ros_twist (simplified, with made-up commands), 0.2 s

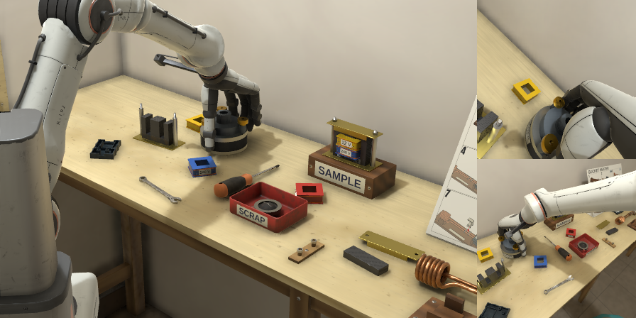R 667 -378 36, 2 -1 -100, 83 -56 2, 104, tips 21 2 179, 30 128 178, 5 128 178, -17 124 172, -39 126 155. Base. Camera -1066 -263 799, 90 -8 -43, -8 -100 1

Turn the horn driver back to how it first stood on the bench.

twist: {linear: {x: -0.001, y: -0.002, z: 0.002}, angular: {x: 0.00, y: 0.00, z: 0.00}}
gripper: {position: 0.090}
thumb: {thumb_x: 0.000, thumb_y: 0.000, thumb_z: 0.000}
index: {index_x: 0.000, index_y: 0.000, index_z: 0.000}
middle: {middle_x: 0.000, middle_y: 0.000, middle_z: 0.000}
ring: {ring_x: 0.000, ring_y: 0.000, ring_z: 0.000}
little: {little_x: 0.000, little_y: 0.000, little_z: 0.000}
cmd_vel: {linear: {x: 0.000, y: 0.000}, angular: {z: 0.00}}
